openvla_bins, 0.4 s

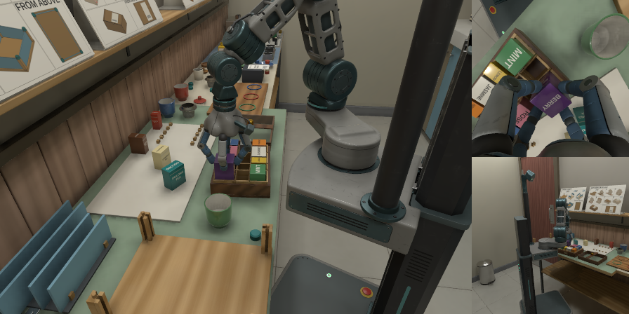R -31 5 912, -1 84 55, -100 -5 6, 49, tips 0 -33 158, 32 0 157, 0 35 158, -31 0 157. Base. Camera 600, -2 -84 -54

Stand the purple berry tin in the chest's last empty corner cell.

129 144 138 128 128 128 55 128 128 128 128 128 128 128 128 128 128 128 128 128 128 128
